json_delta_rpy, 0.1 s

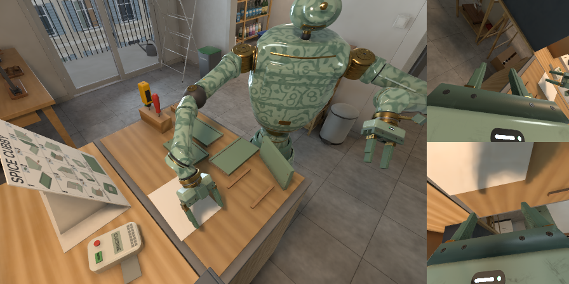R 701 -305 78, 34 44 -83, -79 62 0, 96. L 536 199 224, 77 -21 -61, 1 -94 34, 50. Base. Camera 1024 -238 704, -72 -11 -68, -14 99 -1

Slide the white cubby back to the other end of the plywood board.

{"right": {"position": {"x": 0.4, "y": 0.4, "z": -6.3}, "rotation": {"roll": -0.2, "pitch": 0.1, "yaw": 0.2}}}
